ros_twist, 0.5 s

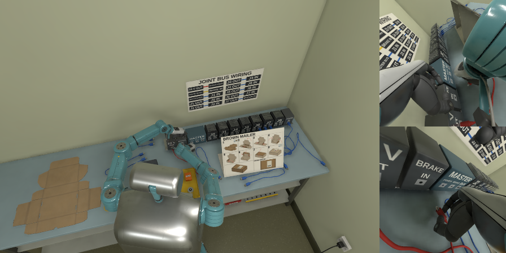R 596 -35 20, -1 0 -100, 88 -48 -1, 3, tips 18 34 107, 18 58 108, 6 45 63. L 618 37 155, 0 0 -100, -62 78 0, 14, tips 17 -27 106, 17 -68 108, 6 -44 74. Base. Camera -323 -247 1492, 62 14 -78, 15 -99 -5

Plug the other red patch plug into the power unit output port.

right_twist: {linear: {x: 0.013, y: 0.026, z: -0.036}, angular: {x: 0.01, y: -0.01, z: 0.00}}
right_gripper: {position: 0.000}
right_thumb: {thumb_x: 0.000, thumb_y: 0.000, thumb_z: 0.000}
right_index: {index_x: 0.000, index_y: 0.000, index_z: 0.000}
right_middle: {middle_x: 0.000, middle_y: 0.000, middle_z: 0.000}
left_twist: {linear: {x: 0.000, y: 0.000, z: 0.000}, angular: {x: 0.00, y: 0.00, z: 0.00}}
left_gripper: {position: 0.014}
left_thumb: {thumb_x: 0.000, thumb_y: 0.000, thumb_z: 0.000}
left_index: {index_x: 0.000, index_y: 0.000, index_z: 0.000}
left_middle: {middle_x: 0.000, middle_y: 0.000, middle_z: 0.000}
cmd_vel: {linear: {x: 0.000, y: 0.000}, angular: {z: 0.000}}
